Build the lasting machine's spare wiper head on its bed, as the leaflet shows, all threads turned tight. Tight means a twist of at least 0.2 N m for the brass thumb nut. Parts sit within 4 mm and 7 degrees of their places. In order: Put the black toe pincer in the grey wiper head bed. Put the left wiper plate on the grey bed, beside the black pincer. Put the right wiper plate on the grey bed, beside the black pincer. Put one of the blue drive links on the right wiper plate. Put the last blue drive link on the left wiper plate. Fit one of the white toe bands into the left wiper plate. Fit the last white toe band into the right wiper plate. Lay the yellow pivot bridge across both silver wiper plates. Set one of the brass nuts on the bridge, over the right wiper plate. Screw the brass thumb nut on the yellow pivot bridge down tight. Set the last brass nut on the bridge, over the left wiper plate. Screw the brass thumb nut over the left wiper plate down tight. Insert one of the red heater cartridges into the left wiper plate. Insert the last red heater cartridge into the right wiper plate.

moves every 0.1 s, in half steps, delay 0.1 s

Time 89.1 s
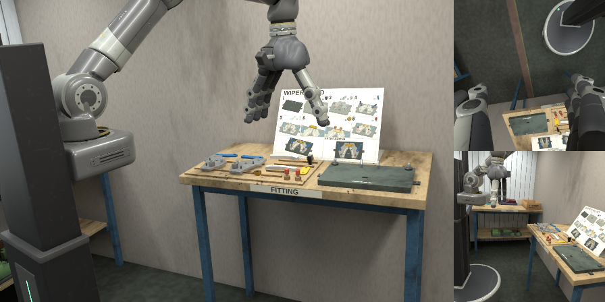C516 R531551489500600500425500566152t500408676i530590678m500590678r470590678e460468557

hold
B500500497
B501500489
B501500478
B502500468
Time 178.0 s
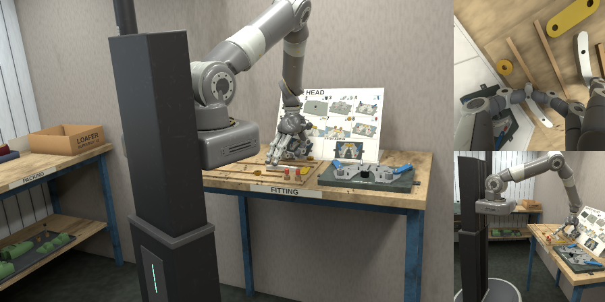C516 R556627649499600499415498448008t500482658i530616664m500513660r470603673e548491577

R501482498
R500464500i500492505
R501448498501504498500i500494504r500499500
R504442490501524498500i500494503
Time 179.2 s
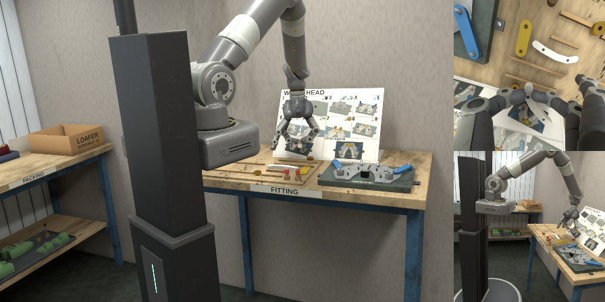C516 R561610637500600500405500531008t500482659i530596675m500513660r470595676e541473568

R516500472500562500500
R516500472500564500500
R517498473500564500500
R517500473500562500500
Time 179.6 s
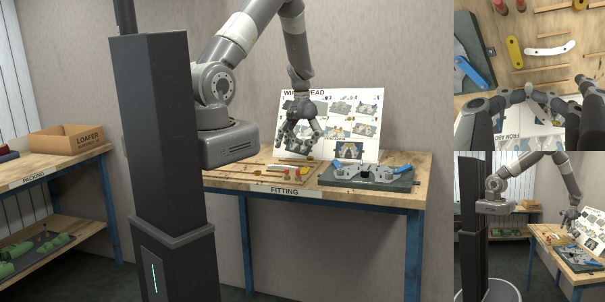C516 R564610631500600500431500573008t500482659i530596675m500513660r470595676e538470567

R517500473500564500500
R519498474500564500500
R517498473500564500500
R517500473500564500500
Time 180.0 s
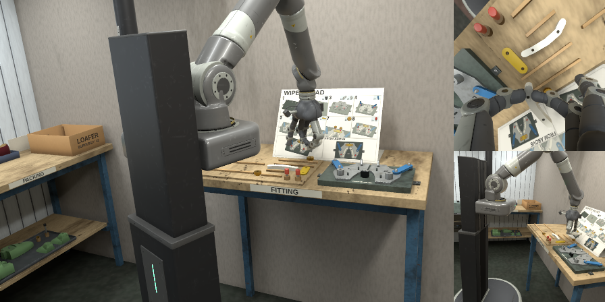C516 R568610626500600500474500597008t500482659i530596676m500513660r470595676e536468567

R521500475500564500500
R520500477500562500500
R521500475500562500500
R521500475500564500500
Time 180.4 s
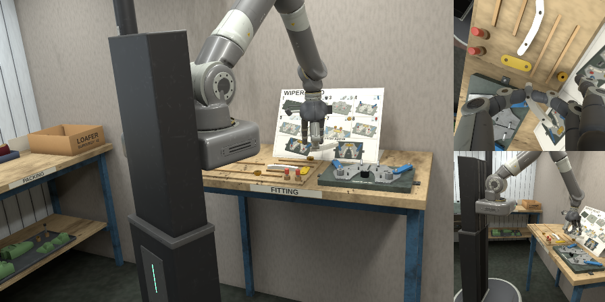C516 R573610620500600500523500597008t500482659i530596676m500513660r470595676e534466567

R520500477500564500500
R520500477500562500500
R521498475500564500500
R521498475500564500500
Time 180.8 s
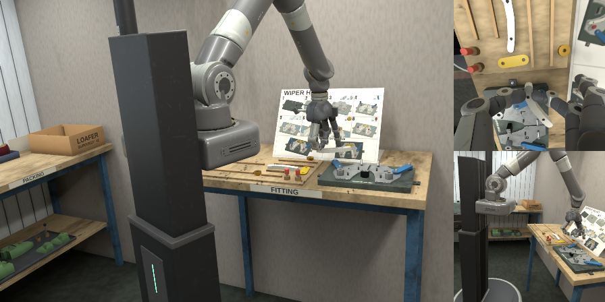C516 R577610615500600500567500574008t500482659i530596676m500513660r470595676e532466568

R522500476498564499500
R522500476498564499500
R521500478500562500500
R522500476500564500500
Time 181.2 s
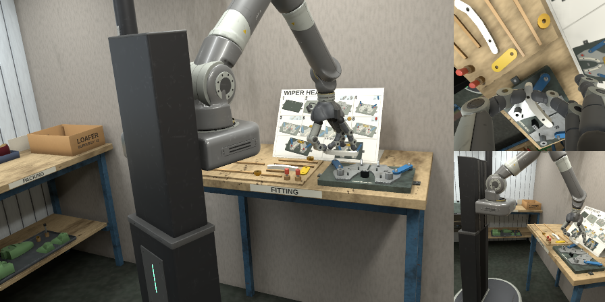C516 R582610610500600500595500533008t500482659i530596676m500513660r470595676e531466570

R524500477500564500500
R523500479500564500500
R523500479500564500500
R523498479500562500500
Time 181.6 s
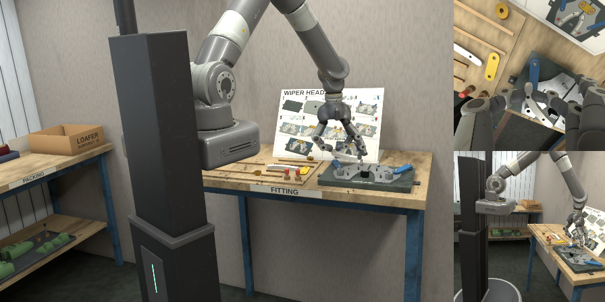C516 R587610605500600500599500483008t500482659i530596676m500513660r470595676e531467572

R523498479500562500500
R525500480498564499500
R526500481498564499500
R525500483501562498500
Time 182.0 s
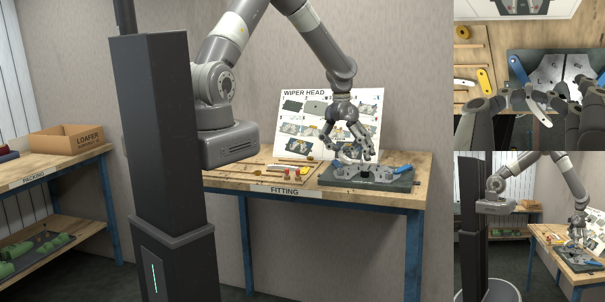C516 R592610601500600500582500443008t500482659i530596676m500513660r470595676e530469574

R528500482501564498500
R532500483500562500500
R537500483500558500500
R541506481500548500500
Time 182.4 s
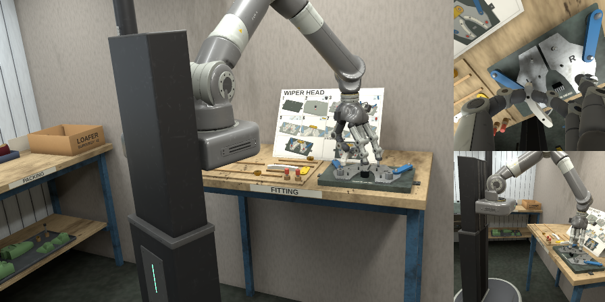C516 R599610597500600500540500409008t500482659i530596676m500513660r470595676e531473578

R539516480500534500500
R527522487498518499500
R509522496
R500512500
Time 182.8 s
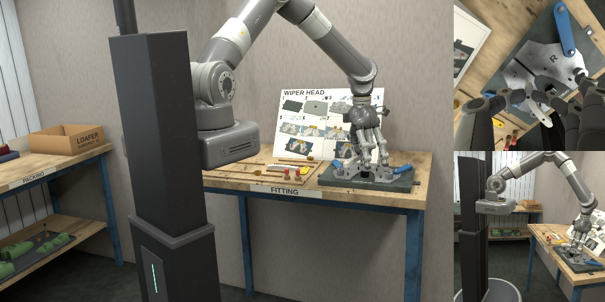C516 R606613593500600500519500402008t500482659i530596676m500513660r470595676e534478579

hold
hold
hold
R500500500502500501500
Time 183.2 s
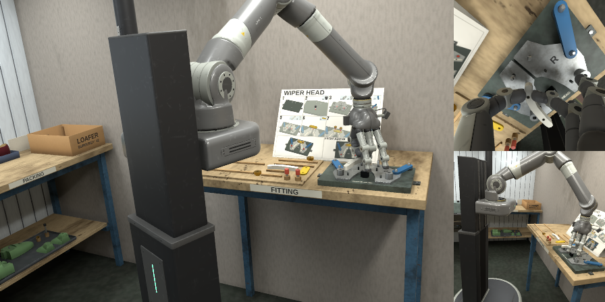C516 R606615593500600500520500402008t500482659i530596676m500513660r470595676e535479580

R497502501503500502500
R498504499503500502500
R500506500
R500508500501500503500
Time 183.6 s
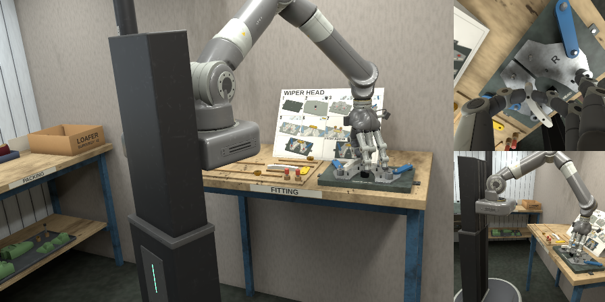C516 R606616593499600502520502402008t500482659i530596676m500513660r470595676e536479579

R499510502
R500510500
R498512499
R499514497
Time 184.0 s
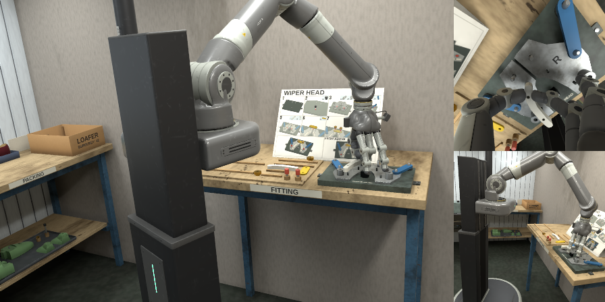C516 R606617594499600501520501402008t500482659i530598675m500513660r470595676e536480580

R499516497
R501500498502500501500
hold
R501498498
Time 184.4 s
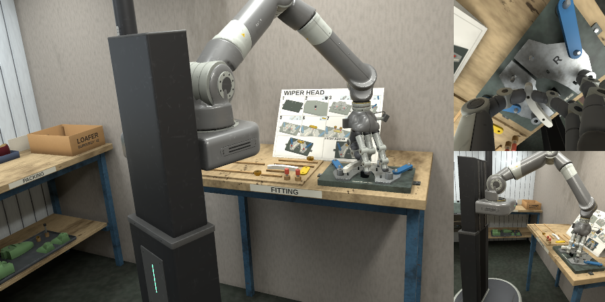C516 R606617594500600499520499402008t500482659i530597675m500513660r470595676e536480580

hold
hold
hold
R498502499503500502500
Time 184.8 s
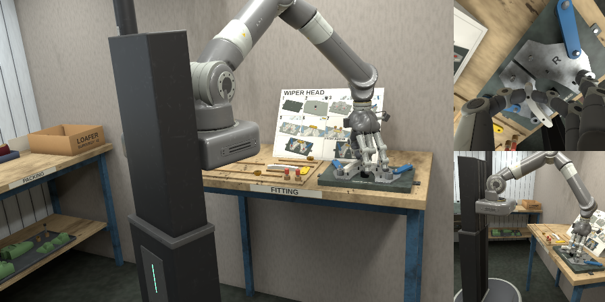C516 R606617594499600500520500402008t500482659i530597675m500513660r470595676e536480580

R499504497505502503500
R498506496505502503500
R497512498
R497516498
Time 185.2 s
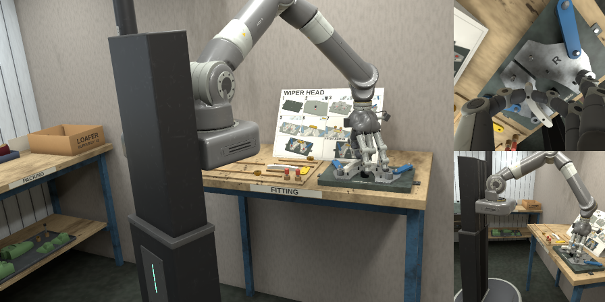C516 R606617594499600501520501402008t500482659i530598675m500513660r470595676e536480579

R498518496
R499498497503500502500
hold
R501498498505502503500
